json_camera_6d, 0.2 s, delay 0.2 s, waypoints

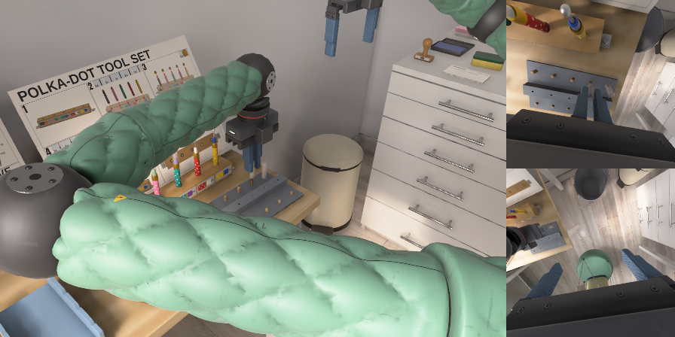R 198 -257 885, 0 81 59, 76 -38 53, 110. L -2 -9 958, 0 81 59, 72 -41 56, 11. Camera 620, 1 -81 -59
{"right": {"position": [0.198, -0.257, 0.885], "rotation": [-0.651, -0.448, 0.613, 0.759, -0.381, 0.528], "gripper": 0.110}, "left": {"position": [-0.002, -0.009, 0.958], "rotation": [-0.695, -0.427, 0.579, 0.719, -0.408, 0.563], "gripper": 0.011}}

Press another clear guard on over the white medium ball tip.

{"right": {"position": [0.197, -0.257, 0.885], "rotation": [-0.651, -0.449, 0.611, 0.759, -0.381, 0.529], "gripper": 0.110}, "left": {"position": [-0.002, -0.070, 0.915], "rotation": [-0.701, -0.419, 0.577, 0.713, -0.405, 0.572], "gripper": 0.000}}
